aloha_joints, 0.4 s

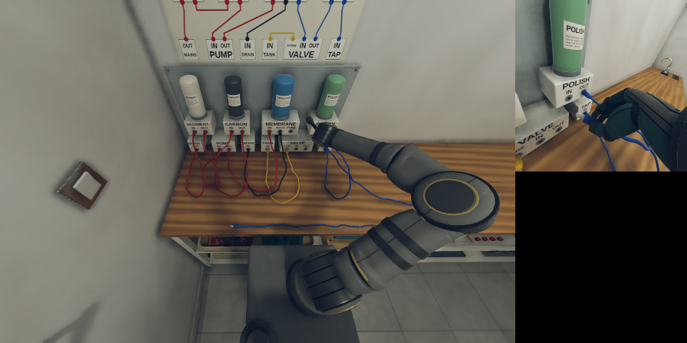R joints 72 42 82 112 80 -55 -47, 566 -113 1047, 50 15 -85, 36 -93 4, 9, tips 13 30 104, 21 50 106, 5 52 106. Torso joints 574. Base. Head 0 52. Camera 14 158 1539, 61 0 -79, 0 -100 0
[1.262, 0.731, 1.424, 1.948, 1.404, -0.965, -0.818, 0.11, 0.013, 0.030, 0.104, 0.021, 0.050, 0.106, 0.005, 0.052, 0.106, 0.574, 0.000, 0.000, 0.000, -0.001, 0.909]

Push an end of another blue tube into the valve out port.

[0.944, 0.795, 1.238, 1.774, 1.450, -1.230, -0.571, 0.00, 0.015, 0.043, 0.099, 0.019, 0.044, 0.103, 0.005, 0.044, 0.102, 0.574, 0.000, 0.000, 0.000, -0.001, 0.909]
